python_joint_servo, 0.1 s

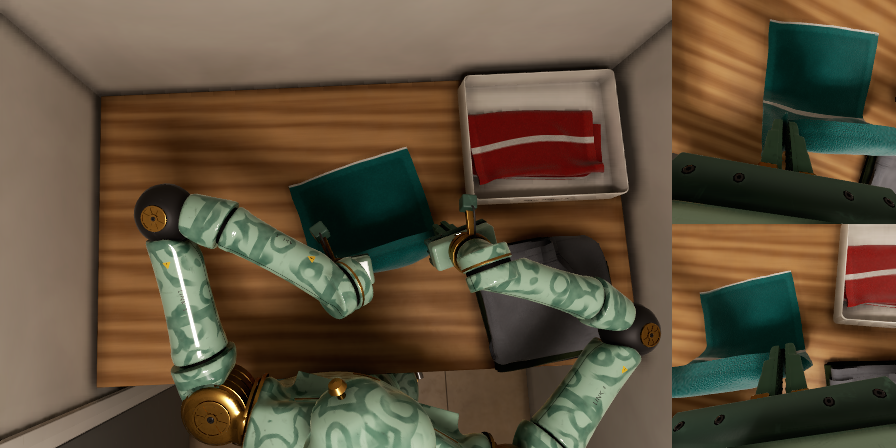R joints 95 31 -69 122 111 -113 -91, 495 -57 1022, 35 25 -90, 57 -82 -1, 6. L joints 120 33 -87 136 138 -118 -12, 380 118 1021, 21 10 -97, 43 -90 0, 6. Torso joints 261. Base. Camera 318 103 2025, 13 4 -99, 25 -97 0
right.servo_j([1.666, 0.550, -1.198, 2.122, 1.939, -1.971, -1.597])
right.gripper.move(0.006)
left.servo_j([2.095, 0.569, -1.527, 2.377, 2.416, -2.054, -0.202])
left.gripper.move(0.006)
torso.move(0.261)
base.move(0.000, 0.000, 0.000)

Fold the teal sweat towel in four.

right.servo_j([1.683, 0.555, -1.203, 2.127, 1.966, -1.979, -1.585])
right.gripper.move(0.007)
left.servo_j([2.099, 0.566, -1.519, 2.377, 2.425, -2.049, -0.204])
left.gripper.move(0.004)
